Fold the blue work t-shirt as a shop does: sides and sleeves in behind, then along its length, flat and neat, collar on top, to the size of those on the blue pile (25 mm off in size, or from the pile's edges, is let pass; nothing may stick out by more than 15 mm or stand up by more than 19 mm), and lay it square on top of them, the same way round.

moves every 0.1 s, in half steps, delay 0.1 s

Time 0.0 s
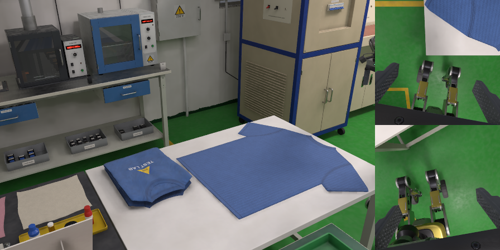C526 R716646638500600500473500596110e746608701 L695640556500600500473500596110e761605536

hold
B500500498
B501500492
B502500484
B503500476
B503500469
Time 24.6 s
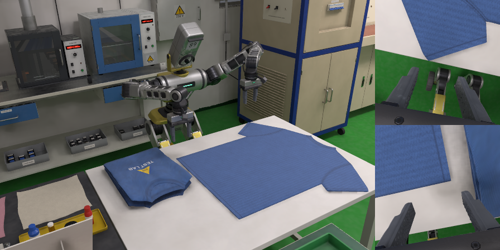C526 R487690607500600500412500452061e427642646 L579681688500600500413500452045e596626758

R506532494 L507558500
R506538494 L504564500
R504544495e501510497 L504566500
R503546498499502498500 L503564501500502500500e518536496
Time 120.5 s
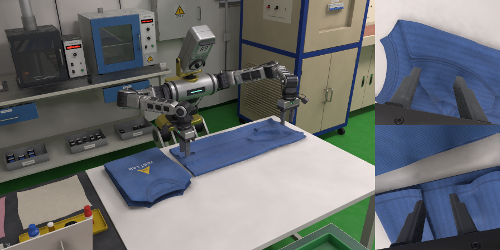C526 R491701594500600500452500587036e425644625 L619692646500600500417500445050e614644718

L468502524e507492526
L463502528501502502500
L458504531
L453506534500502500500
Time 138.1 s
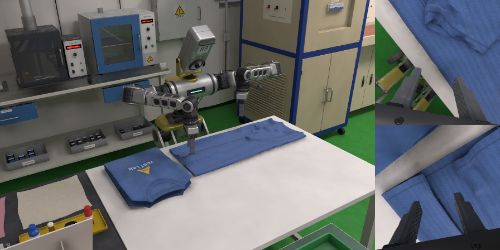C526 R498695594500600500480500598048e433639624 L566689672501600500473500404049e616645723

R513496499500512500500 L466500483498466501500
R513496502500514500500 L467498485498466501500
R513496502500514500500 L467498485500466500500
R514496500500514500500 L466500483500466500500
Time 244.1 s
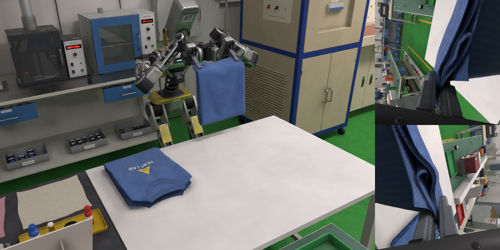C526 R511622660542551424524414456007e441639671 L559622687541551425476586545007e589636754

R482500532510500505500e475452501 L484500531510498505500e508466509
R484500531508500505500e478456502 L484500531508500505500e507468512
R485502528508500505500e483464503 L485502528508500505500e505470511
R488502526508500505500e486470504 L487502525508500505500e504470510
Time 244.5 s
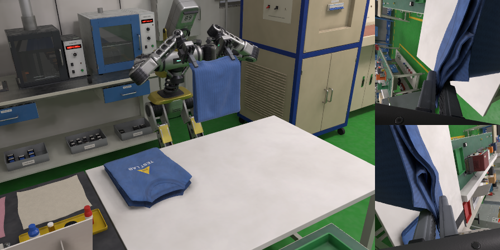C526 R507622667539557428527418450007e435629670 L555622694540557428473582550007e590629757

R489502521507500503500e489476505 L489502521507500503500e504476510
R492500517507500503500e490482504 L492502517506500501500e505480508
R495500510e493490500 L495500510
hold
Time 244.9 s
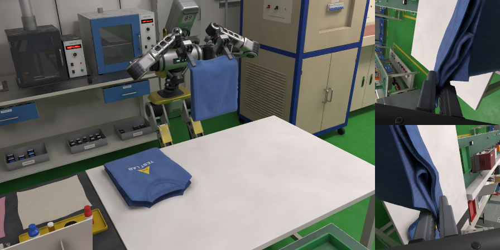C526 R504623672538561430529421447007e433623671 L553623698538561431471579554007e591624759

L500500500501500502500
L500500500
hold
hold
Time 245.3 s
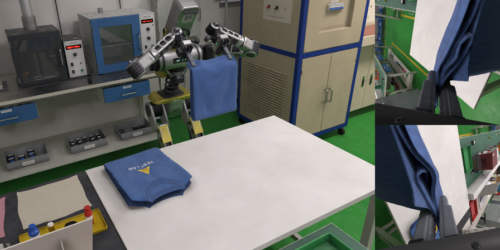C526 R504623672538562431530421446007e433622671 L552623699538562431470578554007e591623759

hold
B500500498
B500500493
B500500486
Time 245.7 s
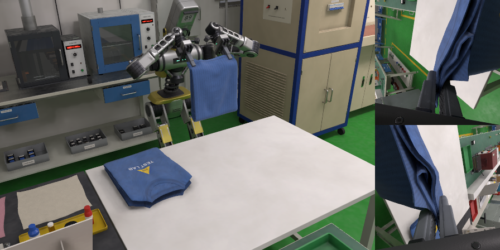C526 R504623672538562431530421446007e433623671 L552623699538562431470579554007e591623759

B500500479
R497500499 B500500472
B500500466
L499500498 B500500460
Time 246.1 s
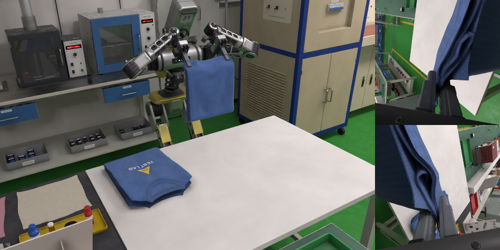C526 R497623671533562429526421444007e426623674 L547623694534562429474579556007e589623752

B500500454
B500500448
L498500501 B500500443
R498500501 B500500439
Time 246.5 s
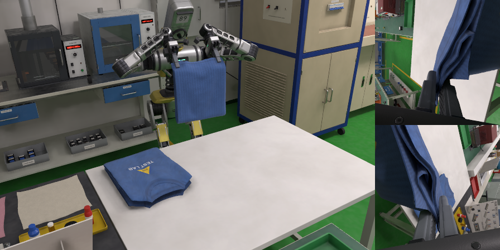C526 R482623668524562425519421441007e412623681 L535623685524562425481579559007e584623737

B500500434
B500500429
B500500426
B500500423
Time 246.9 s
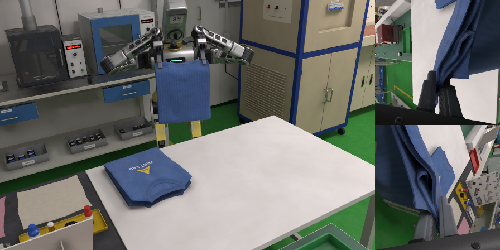C526 R459623669508562422507421439007e393623696 L514623675509562422493578562007e573623716

L498498501 B500500420
B500500417
R498500501 B500500416
L500500500 B500500415
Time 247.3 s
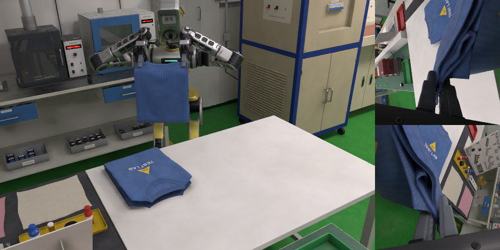C526 R433623676490562422492421439007e375623717 L488623669490562422508578562007e554623695

L500500500500502500500 B500500414
B500500414
B500500414
B500500415
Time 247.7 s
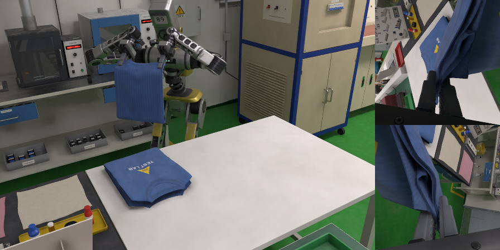C526 R407623690470562427477421443007e361623745 L458623669470562428524578558007e530623677

B500500417
B500500419
B500500422
B500500425
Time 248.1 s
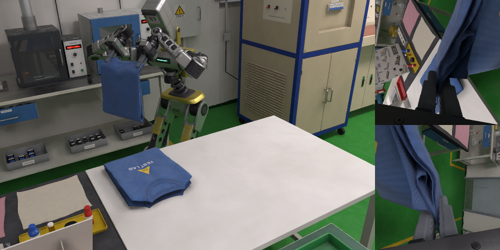C526 R386623710453562437464421450007e356623774 L431623677453562437537578550007e502623667

B500500428
L502500499 B500500432
B500500437
B500500442
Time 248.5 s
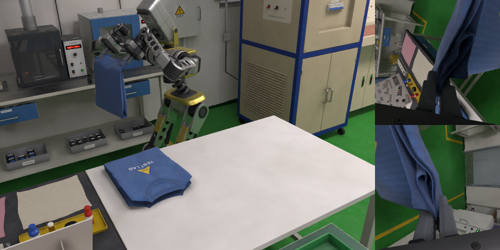C526 R371623733439562450453421460007e357623805 L407623690440562450548578540007e471623664

B500500446
B500500452
B500500458
R501500497 B500500464
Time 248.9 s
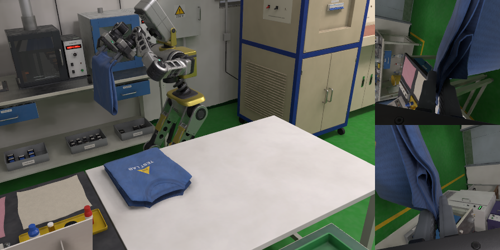C526 R366623748433562459448421467007e361623819 L395623700433562459553578532007e457623665

L502498499 B500500470
B500500477
L502500499 B500500484
L502500499 B500500490
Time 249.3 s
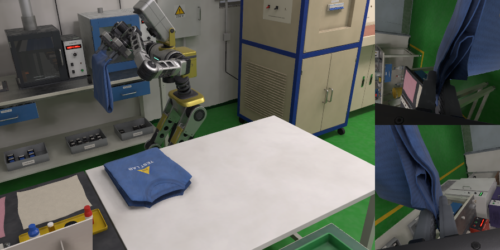C526 R363623758429562465445421472007e365623829 L387623708430562465556578527007e446623667

B501500496
B506500500
B514500501
R498500497 B523500500
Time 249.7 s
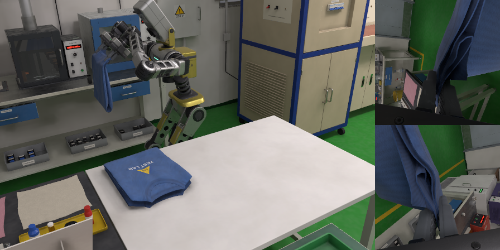C526 R362623759429562466445421473007e365623830 L386623709429562467556578526007e444623667

B532500500
B540500500
B547500500
B554500500
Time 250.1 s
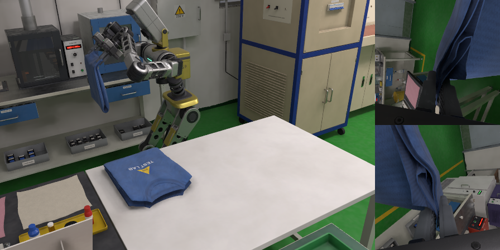C526 R351623753429562466445421473007e353622824 L374623704429562467556578527007e432623661

B559500500
B564500500
B567500500
B570500500
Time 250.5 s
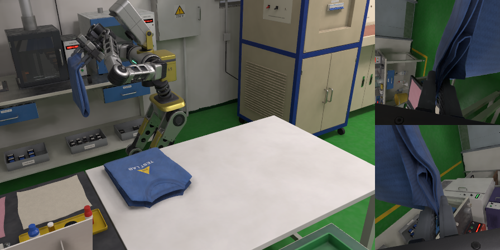C526 R328623742429562466444421473007e331622813 L352623693429562467556578527007e410623651

B571500500
B571500500
B570500501
B567500501
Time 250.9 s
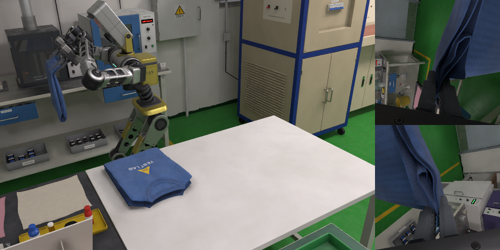C526 R301623729429562466444421473007e304622800 L324623679429562467556578527007e383623637

B564500500
L502500499498498501500 B560500500
B555500500
R501500502 B548500500
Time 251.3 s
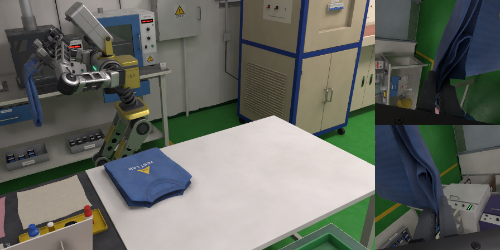C526 R273623715429562466444421473007e273622785 L297623665429562466556579527007e353623623

B541500500
B534500500
B525500500
L501498502 B516500500
